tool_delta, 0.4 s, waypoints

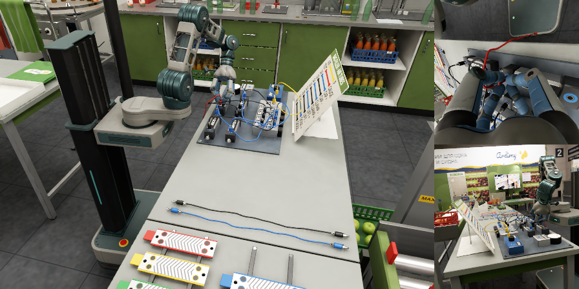R 16 658 1260, -15 82 -56, 83 41 38, 12, tips 0 -19 156, 11 0 153, 0 11 153, -17 0 155. Base. Camera 1584, 0 59 81, 100 1 0

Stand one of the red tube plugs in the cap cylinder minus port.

R501502503500500500488t500511494i489500494m500489494r517500491 B500500500
